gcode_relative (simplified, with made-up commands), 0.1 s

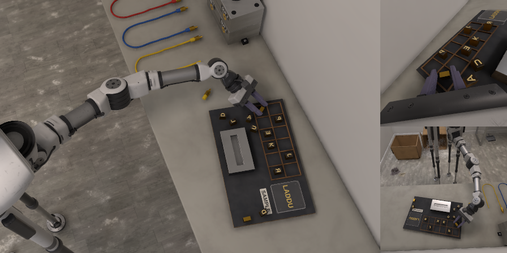R 978 -314 890, 25 -80 -54, -96 -30 -1, 33. Camera 274 -729 2444, 27 31 -91, 74 -67 -1

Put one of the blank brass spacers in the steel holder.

G91 G1 X0.0 Y0.0 Z0.0 A0.0 B0.0 C0.0 S10.5
